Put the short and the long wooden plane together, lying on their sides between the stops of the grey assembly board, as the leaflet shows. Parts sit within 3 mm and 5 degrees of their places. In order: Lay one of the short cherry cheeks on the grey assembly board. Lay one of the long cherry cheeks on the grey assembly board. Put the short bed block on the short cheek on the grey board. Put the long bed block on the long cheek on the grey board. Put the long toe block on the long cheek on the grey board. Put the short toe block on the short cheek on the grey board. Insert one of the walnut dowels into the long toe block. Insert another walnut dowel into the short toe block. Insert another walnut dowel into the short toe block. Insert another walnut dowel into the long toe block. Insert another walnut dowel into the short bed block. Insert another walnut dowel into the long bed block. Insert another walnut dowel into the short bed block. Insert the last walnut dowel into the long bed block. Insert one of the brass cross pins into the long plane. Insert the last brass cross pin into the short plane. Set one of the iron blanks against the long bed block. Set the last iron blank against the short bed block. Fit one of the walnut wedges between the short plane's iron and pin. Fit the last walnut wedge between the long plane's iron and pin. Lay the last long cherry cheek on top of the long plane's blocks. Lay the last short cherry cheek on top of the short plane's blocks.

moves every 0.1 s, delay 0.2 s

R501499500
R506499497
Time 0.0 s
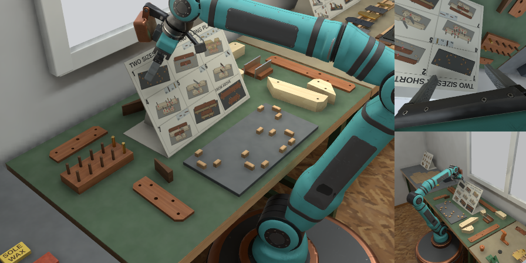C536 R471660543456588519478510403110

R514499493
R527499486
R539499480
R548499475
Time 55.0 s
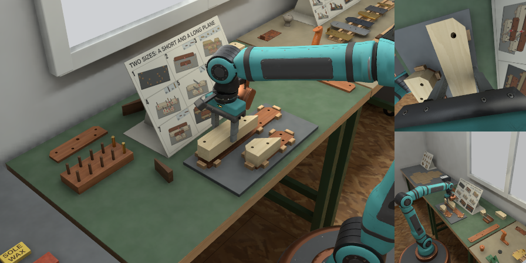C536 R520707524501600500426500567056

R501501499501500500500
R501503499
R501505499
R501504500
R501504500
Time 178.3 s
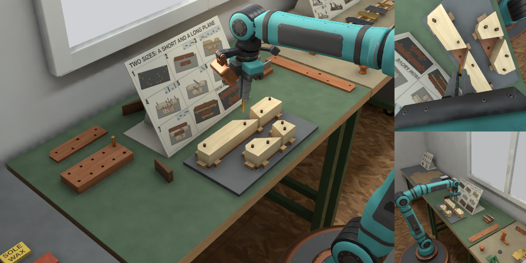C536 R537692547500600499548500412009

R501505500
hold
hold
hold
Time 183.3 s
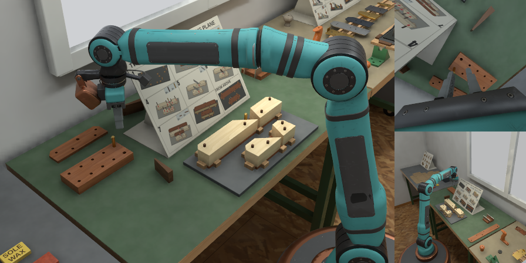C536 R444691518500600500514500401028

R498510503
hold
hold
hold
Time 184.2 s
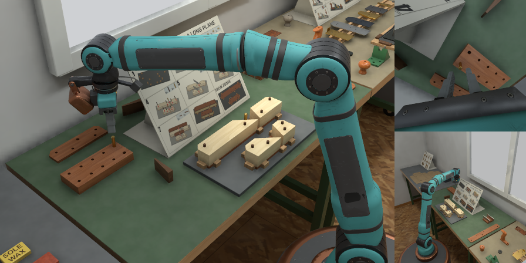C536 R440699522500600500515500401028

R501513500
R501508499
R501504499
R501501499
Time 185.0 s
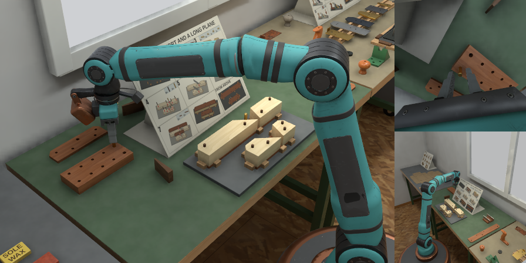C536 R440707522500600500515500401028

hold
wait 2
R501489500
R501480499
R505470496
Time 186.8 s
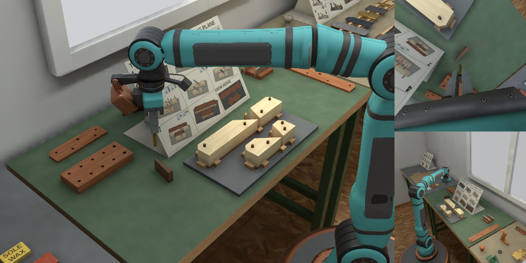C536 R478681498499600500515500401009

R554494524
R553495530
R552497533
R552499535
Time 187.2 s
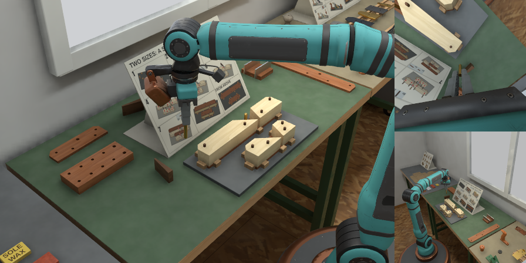C536 R498679506499600499515499401009

R553500534
R555500531
R556501528
R558504522
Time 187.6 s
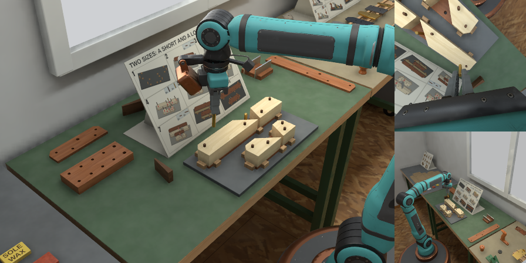C536 R517680519499600499515499401009

R558507516
R557512508
R554518502
R544527499
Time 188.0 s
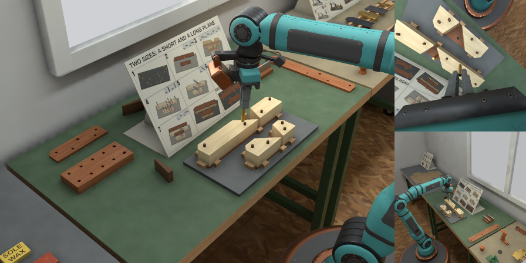C536 R539682525499600499514499401009

R533532498
R518530499
R509523500
R503513500
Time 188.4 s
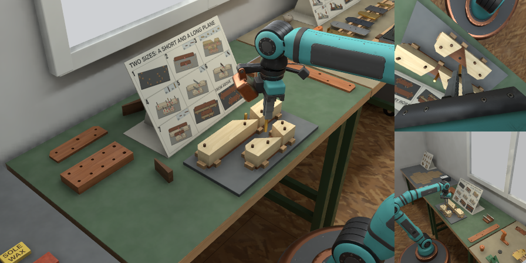C536 R552693525500600500515500401009

hold
R500500500
hold
hold
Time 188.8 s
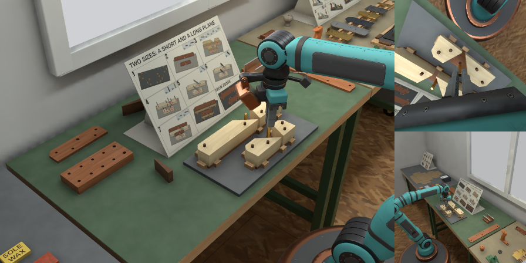C536 R552697525500600500515500401009

R501499500
hold
R501501500
R501506500500500499500
R501510500
R501512500
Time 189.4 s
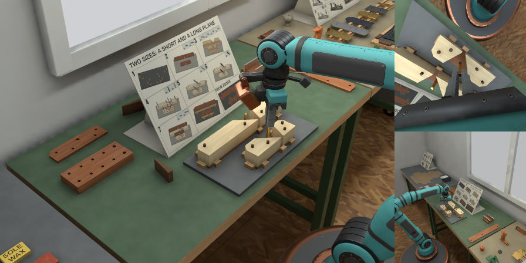C536 R552697525500600500515500401009

R501511500
R501508500
R501506500
R501505500
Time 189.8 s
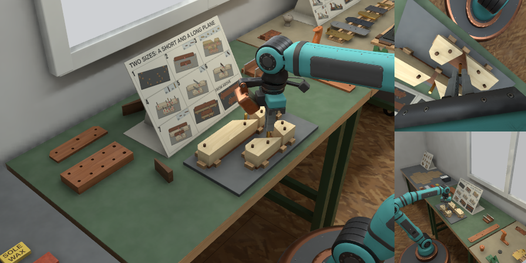C536 R552702525501600500515500401009

R501505500
R501504500
R501503500
hold
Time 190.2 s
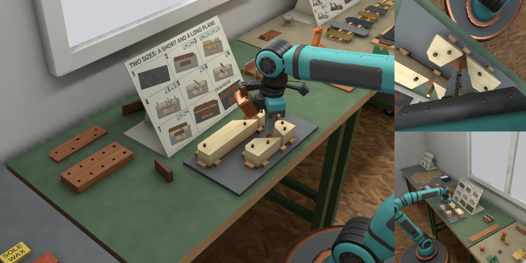C536 R552704525501600500515500401009

hold
R501500500500500500510
hold
hold
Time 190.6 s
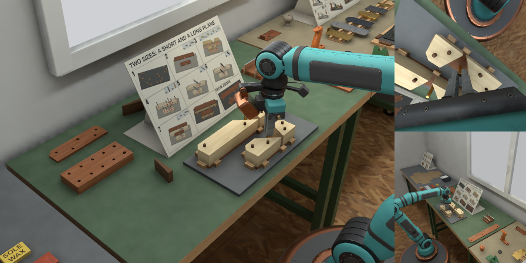C536 R552705525501600500515500401010

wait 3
R501490500
R501481503
R501475512500499500500
R500477523500497500500
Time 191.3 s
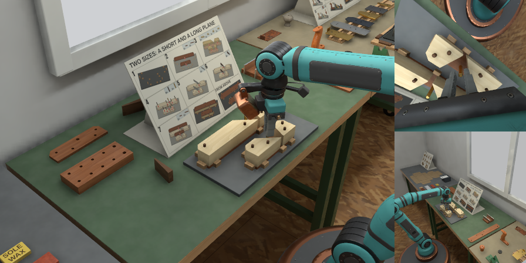C536 R552703525501600500515500401019

R500482538500494501500
R500488550500491502500
R501494558499489503500
R501497561499488503503
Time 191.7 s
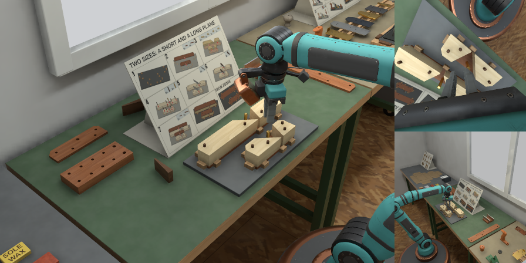C536 R552695535500600499520499402019

R501499561500487503500
R501499561500487503500
R501499561500487503500
R501499561499487503500
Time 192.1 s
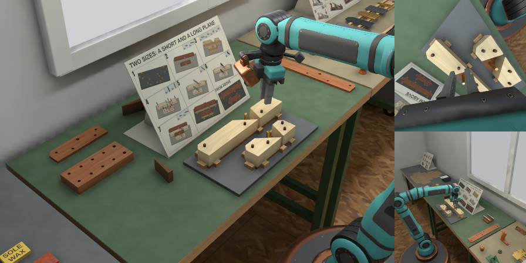C536 R552694557496600497535499406022

R501499561499487503500
R502499560499487503500
R501498560499487503500
R501498559499487503500
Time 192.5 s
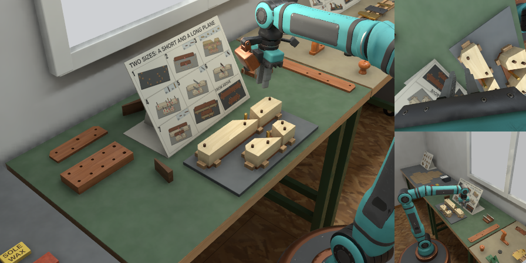C536 R552694580492600494550499413022

R501498559499487503500
R501499559499487502500
R501500558499488502500
R501503556499489502500
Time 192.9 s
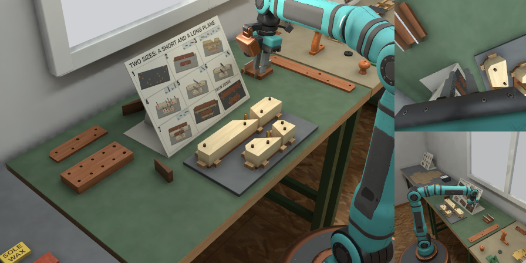C536 R552694602489599491564500423022

R502509548499492502500
R502514538499494501500
R501518523
R500517511
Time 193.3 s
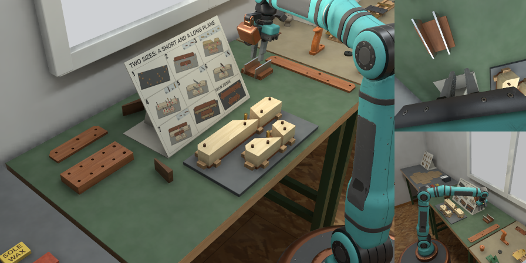C536 R553696623488598487573500432022

R501511502
R501504499
hold
hold
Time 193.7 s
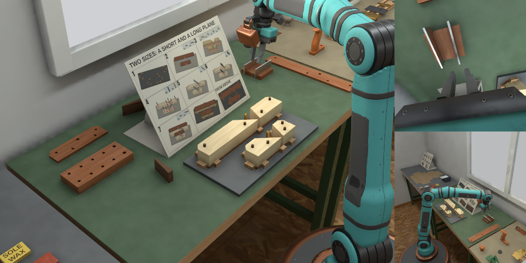C536 R553702627489598487575500434022

hold
hold
hold
R500498498
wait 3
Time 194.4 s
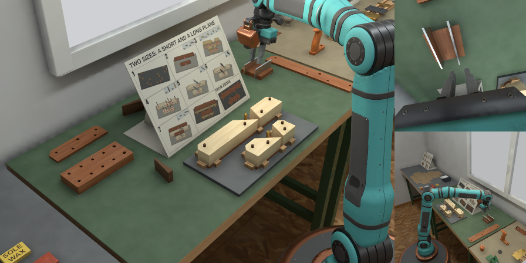C536 R552702627489598487575500433022

R501504499
R501510499
R501517499
R501520498
R501520498
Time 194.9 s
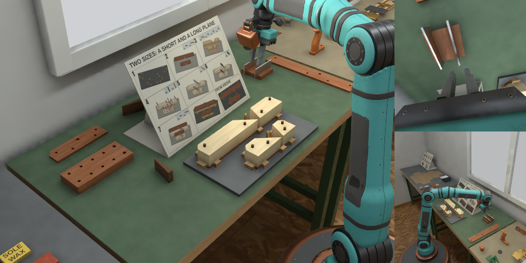C536 R552704627489598487575500433022

R500518499
R500514499
R500510499
R501505498
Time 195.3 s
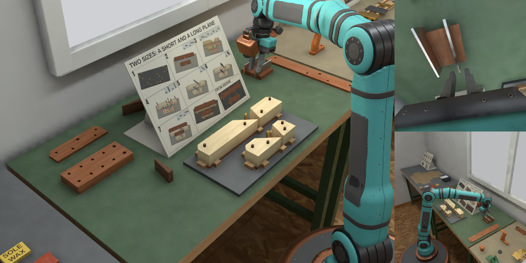C536 R552712627489598487575500433022

R501502498
R501500499
hold
R501499499500500500478
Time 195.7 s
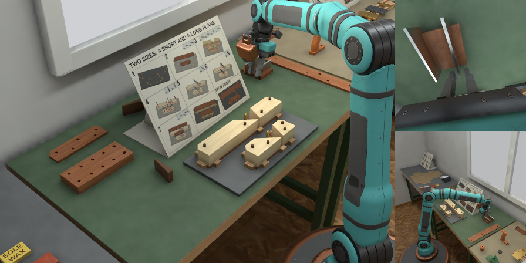C536 R552715627489598487575500433022

hold
hold
hold
hold
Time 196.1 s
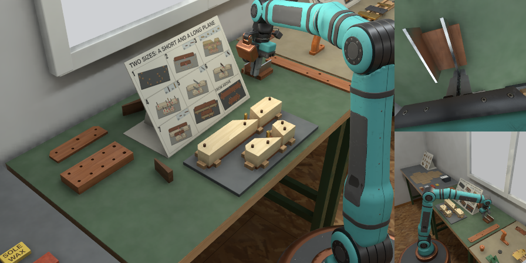C536 R552715627489598487575500433004

hold
R501489499
R501479499
R500466496501501500500
R498460493501502500500
R496460487500504500500
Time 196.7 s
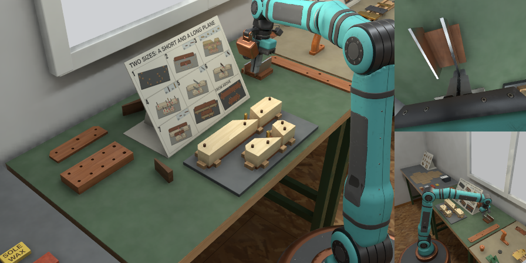C536 R552709627489598487574500433004

R494464483500506500500
R492468476500508500500
R489470470500510500500
R487475464500510500500
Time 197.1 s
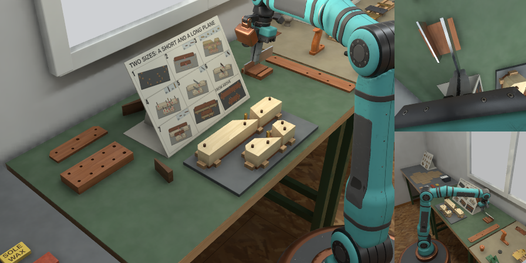C536 R550696621488599488569500428004

R485479460500511500500
R483483454500512500500
R481485448500514501500
R479489444500515501500
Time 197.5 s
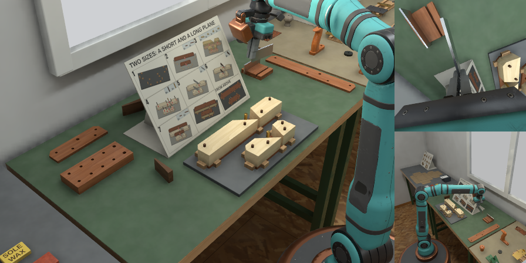C536 R544688607486599490558500419004

R479492442500515501500
R479495442500515500500
R479497442500514500500
R478498442500514500500
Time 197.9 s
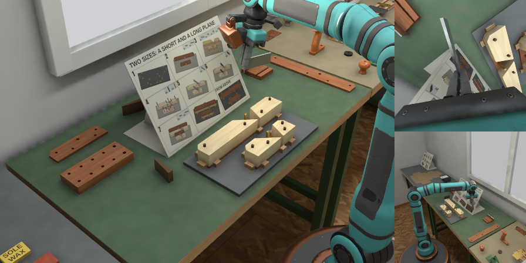C536 R536685586484598493541500409004

R478499442500515500500
R478501441500515501500
R479503442500514501500
R481507447500513501500
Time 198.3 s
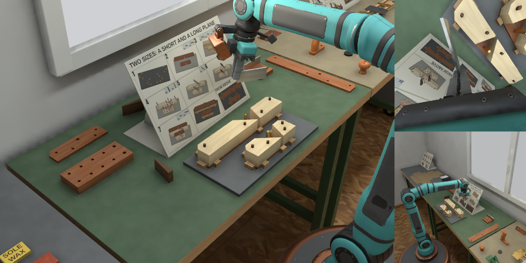C536 R528685565484599496523500403004

R483512453499511500500
R487519463499508500500
R490523472499505500500
R494524484
